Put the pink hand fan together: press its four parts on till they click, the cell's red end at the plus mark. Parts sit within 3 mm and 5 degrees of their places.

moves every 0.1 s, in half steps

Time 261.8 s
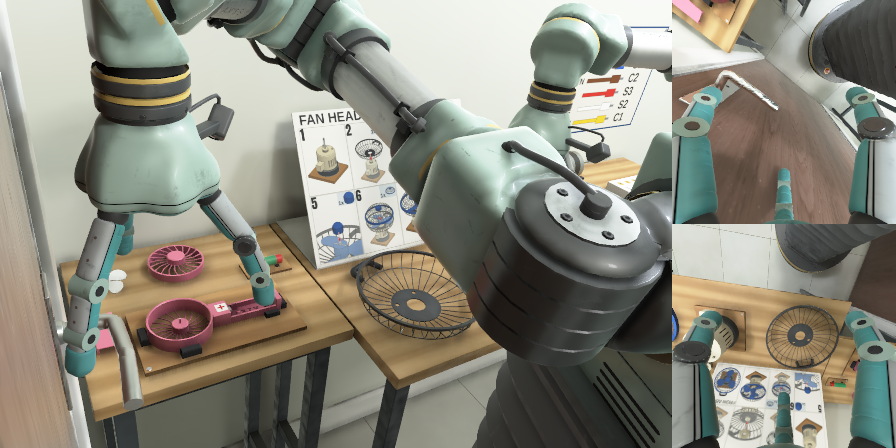C530 R578588433500600500401500486142t500418647i571541647m429541647e649530429 L471568337500600500599500514142t500582647i571459647m429459647e495524400

R503498497 L503498497
B501502495
B503507482
B506514464
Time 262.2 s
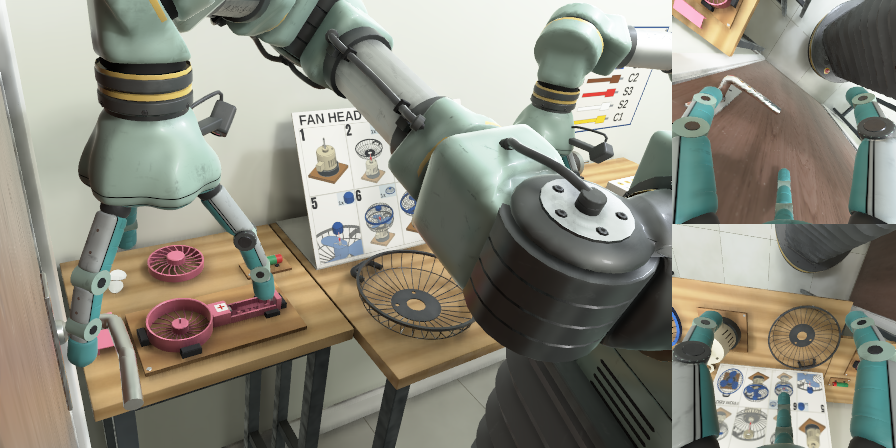C530 R581588434500600500401500489142t500418647i571541647m429541647e650530429 L470568341500600500599500511142t500582647i571459647m429459647e495524402

B509520447
B511525435
B513528429
B513528428
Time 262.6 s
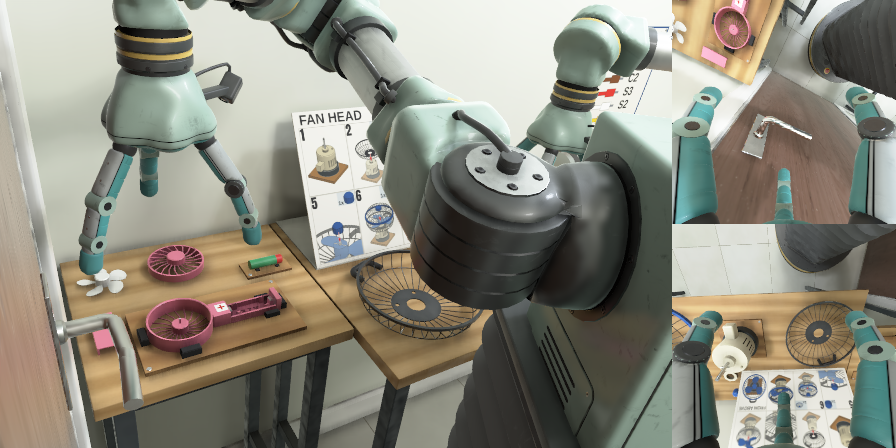C530 R590588439500600499400500507142t500418647i571541647m429541647e657530421 L465568367500600500600500493142t500582647i571459647m429459647e501525421

B512526433
B510521444
B507516459
B504508477
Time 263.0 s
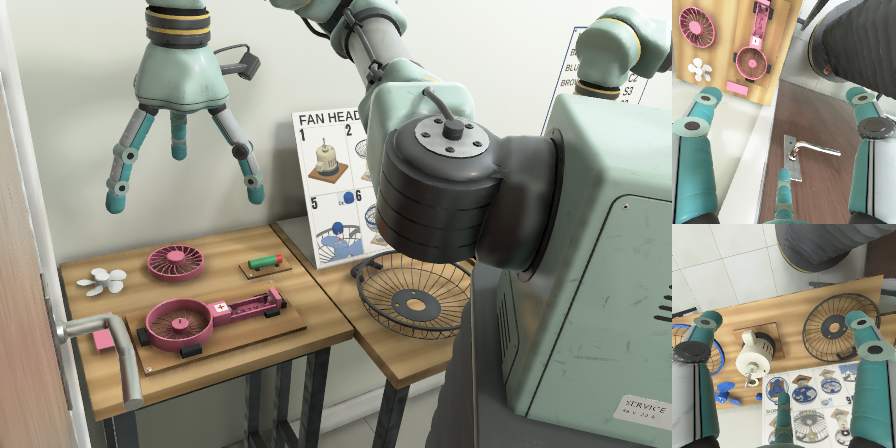C530 R598588442500600499402500521142t500418647i571541647m429541647e663530414 L464568389500600500598500479142t500582647i571459647m429459647e508524438

R503496495
hold
hold
hold
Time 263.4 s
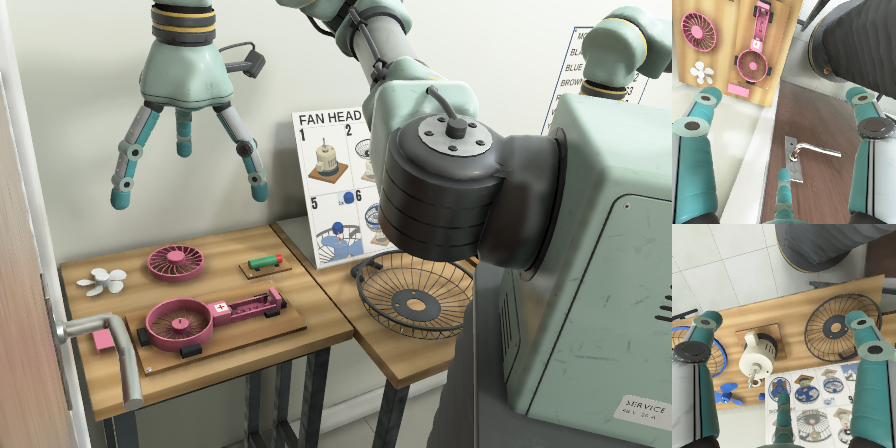C530 R599588441500600500402500522142t500418647i571541647m429541647e664529413 L465568389500600500598500478142t500582647i571459647m429459647e509524439

hold
hold
hold
hold
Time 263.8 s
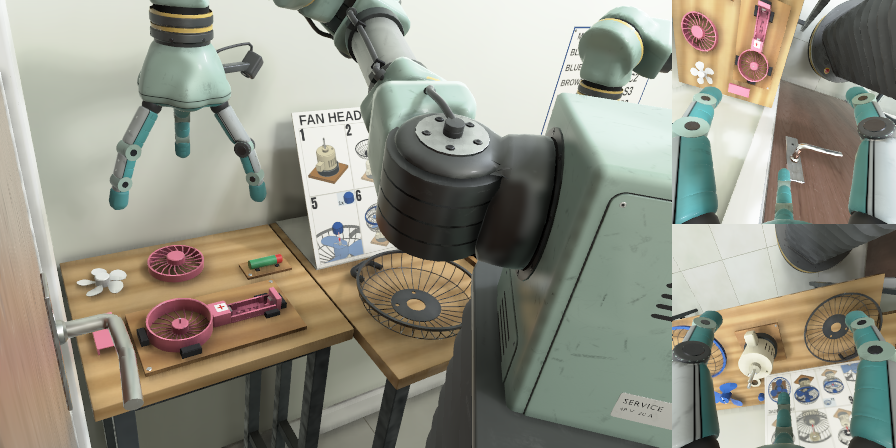C530 R599588441500600499402500522142t500418647i571541647m429541647e663529413 L465568389500600500598500478142t500582647i571459647m429459647e509524439

L504498498500502500500t500499500i499501500m501501500
L506506513500516500500t500491500i492505500m508505500
L509518533500536500500t500488500i490506500m510506500
L513530556500558500500t500489500i490505500m510505500
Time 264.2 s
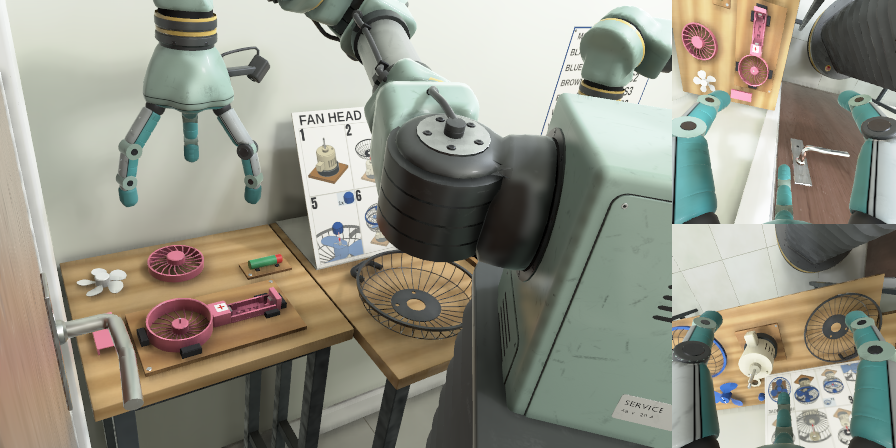C530 R599588441500600500402500522142t500418647i571541647m429541647e663529413 L465570392500600500594500467127t500572647i562464647m438464647e512525440

L518540573500576500500t500492500i491505500m510505500
L520546581502586501500t500494500i490505500m510505500
L522548585503590499500t500495500i490506500m509506500
L519548586503590499500t500495500i491506500m509506500
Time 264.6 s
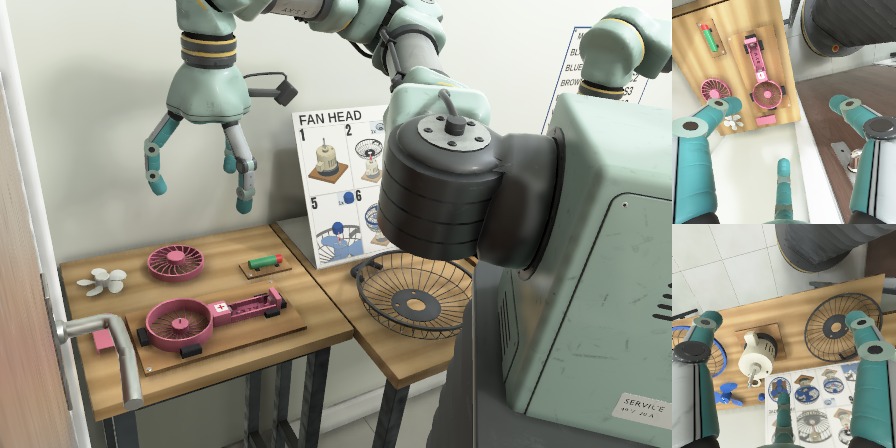C530 R599588441500600499402500522142t500418647i571541647m429541647e663530413 L468578406500600500568500427105t500564647i551470647m449470647e524530442

L521548587500592500500t500493500i490506500m510506500
L521548587500592500500t500492500i490506500m510506500
L521548587502592501500t500492500i490506500m510506500
L521548587503590499500t500492500i490506500m510506500e558524497
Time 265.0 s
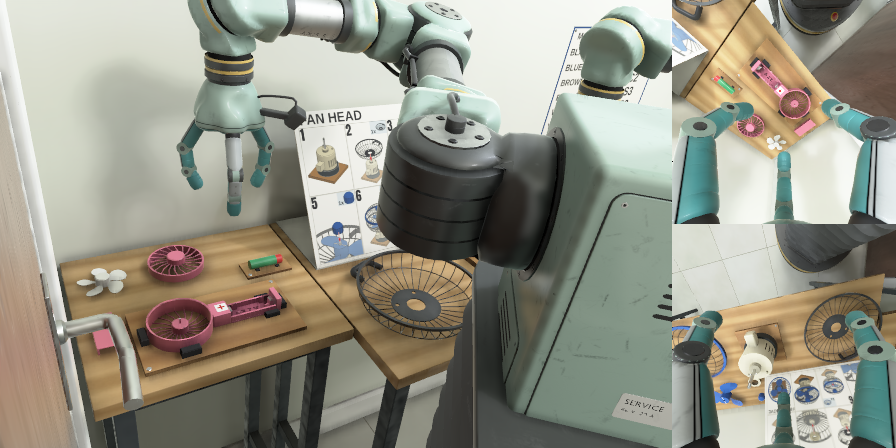C530 R599588441500600500402500522142t500418647i571541647m429541647e663529413 L471587421500600499521499402081t500554647i539477647m461477647e536535442

L519550586503590499500t500492500i490506500m510506500e549524496
L520552584500590500500t500492500i495503500m505503500e542524495
L520556581502590501500t500489500i495502500m505502500e537534496
L519560578502588501500t500488500
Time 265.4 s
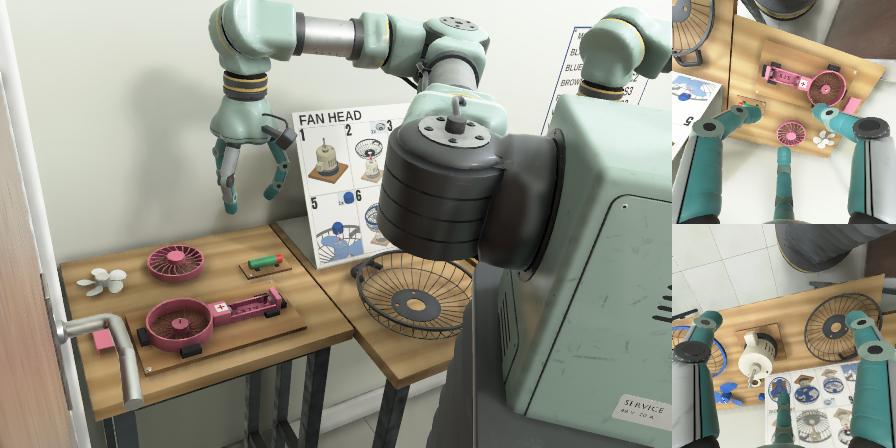C530 R599588441500600500402500522142t500418647i571541647m429541647e663530413 L474596436500600499469500405061t500543647i532482647m468482647e543539442

L518564573502588501500t500496499i493504498m507504498
L518570568502586501500t500486496i480512493m520512493
L517574566502584501500t500496499i497502499m503502499
L515578562501582498500t500498501i506497502m494497502
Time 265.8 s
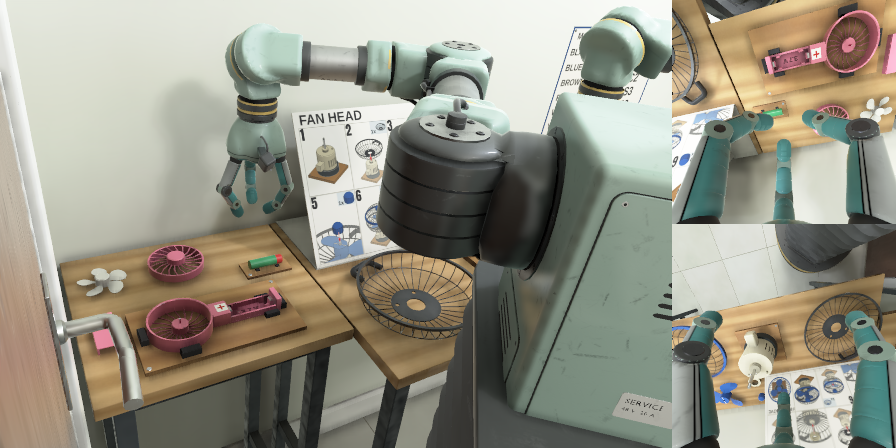C530 R599588441500600500402500522142t500418647i571541647m429541647e663529413 L477608448500600500427500432038t500532645i521488644m479488644e546546441

L513580556500580500500
L513582554500578500500
L514584552502578501500
L515584550502574501500i501499500
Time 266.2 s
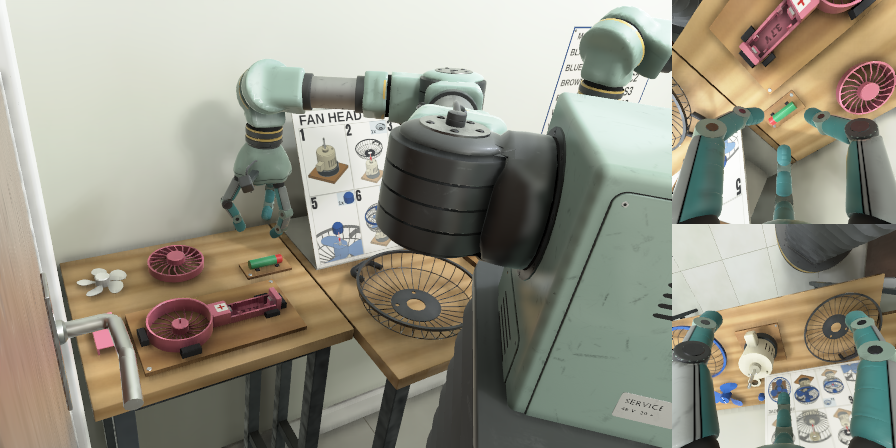C530 R599588441500600500402500522142t500418647i571541647m429541647e663529413 L479623458500600499404500472053t500535647i530483647m470483647e547555441

L512580547503568499500e494552494
L509570533503550499500e491544495
L505556519503530499500e491538495
L501534505e495524497
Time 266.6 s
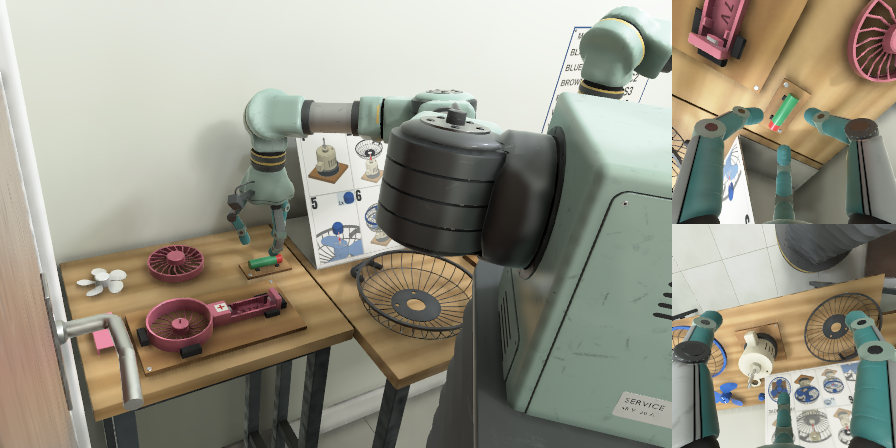C530 R599588441500600500402500522142t500418647i571541647m429541647e663529413 L480635463501600500400501499053t500535647i530482647m470483647e545562440

Le499516497
hold
L502496497500500500500
hold
L501498498t500495500i496502500m504502500
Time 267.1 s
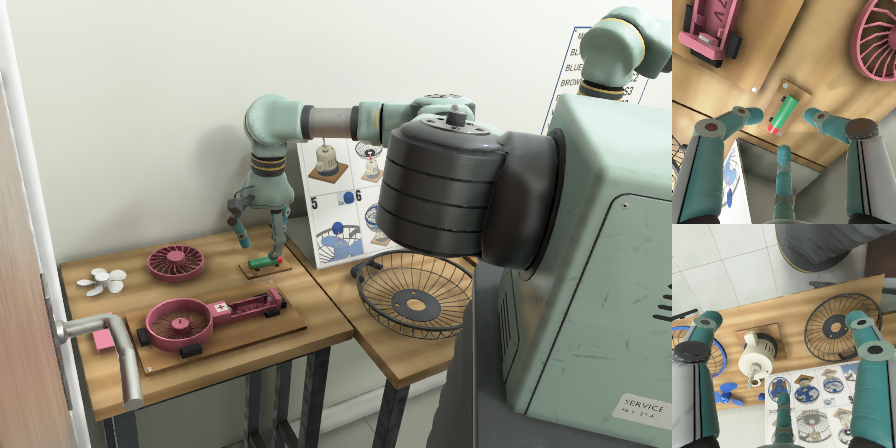C530 R599588441500600500402500522142t500418647i571541647m429541647e663529413 L480636463501600500400501500053t500535647i530482647m470483647e545564440

L502508501499500502500i495503500m505503500
L501520505t500495500m505503500
L501532505501502503500t500495500i495503500m505503500
L502534504t500499500i499501500m502501500
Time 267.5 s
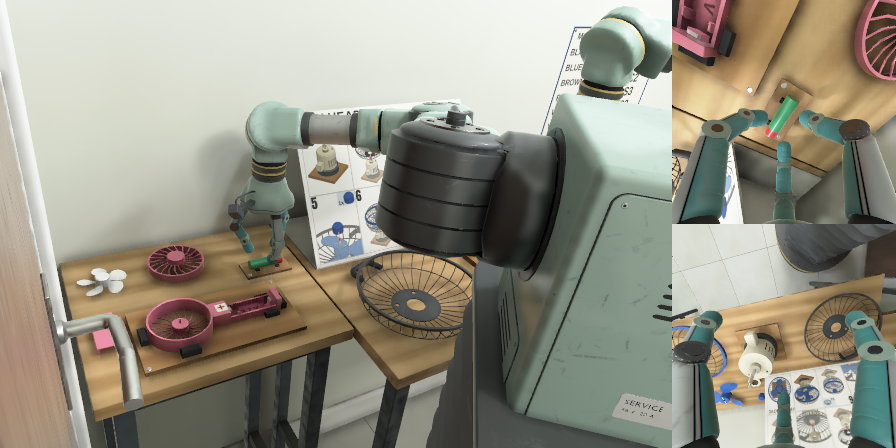C530 R599588441500600500402500522142t500418647i571541647m429541647e663529413 L480640465500600500400500501040t500528647i525486647m476486647e545567439

L502530501t500495499i494503498m506503498
L503524499t500498500i497502500m502501500
L501516498t500496499i496502499m504502499
L500510496t500500501i500500501m499500501
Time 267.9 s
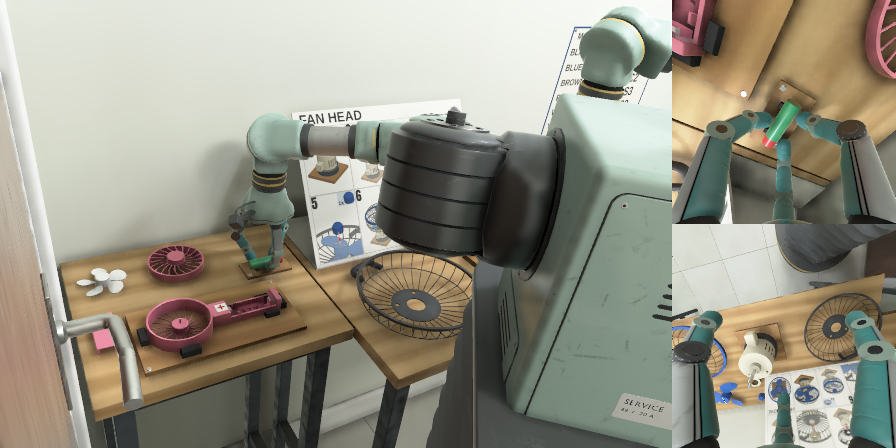C530 R599588441500600500402500522142t500418647i571541647m429541647e663529413 L480645465499600500400499501032t500525646i521488646m479488646e545571438

hold
Lt500501500
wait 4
L502494497
L503492495
